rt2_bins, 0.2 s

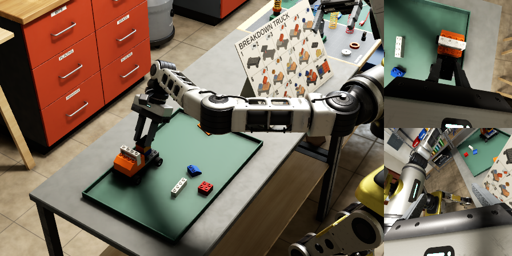R 324 -67 1171, -39 79 -48, 90 20 -40, 110. L 483 526 936, -12 48 -87, 97 26 1, 31. Base. Camera -611 1185 1989, 62 -48 -62, -62 -79 -1

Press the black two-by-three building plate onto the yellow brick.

0 128 128 128 128 128 128 0 129 128 132 129 127 128 158 128 128 128
